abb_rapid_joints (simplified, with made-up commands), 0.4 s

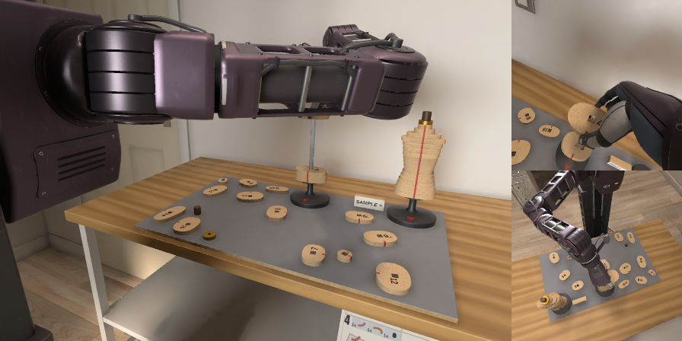R joints 84 57 -69 87 80 -64 41, 600 -245 251, 3 37 -93, 100 -9 0, 33, tips 13 7 105, 13 67 106, 5 38 53, -9 35 47, -18 35 43. Torso joints 665. Base. Camera -207 -421 360, 87 37 -31, 39 -92 -1
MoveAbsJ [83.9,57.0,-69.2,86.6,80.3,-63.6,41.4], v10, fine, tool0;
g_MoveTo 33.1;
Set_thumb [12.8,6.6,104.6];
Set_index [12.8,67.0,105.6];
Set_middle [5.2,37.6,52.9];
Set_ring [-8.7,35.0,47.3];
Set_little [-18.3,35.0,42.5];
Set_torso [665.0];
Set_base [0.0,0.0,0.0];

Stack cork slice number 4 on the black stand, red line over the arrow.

MoveAbsJ [79.0,58.2,-71.9,87.9,78.2,-56.6,42.1], v150, fine, tool0;
g_MoveTo 17.6;
Set_thumb [12.7,21.3,103.7];
Set_index [13.8,53.3,104.0];
Set_middle [5.2,37.1,53.6];
Set_ring [-8.4,34.7,47.6];
Set_little [-18.0,35.0,42.4];
Set_torso [666.5];
Set_base [0.1,0.0,0.0];
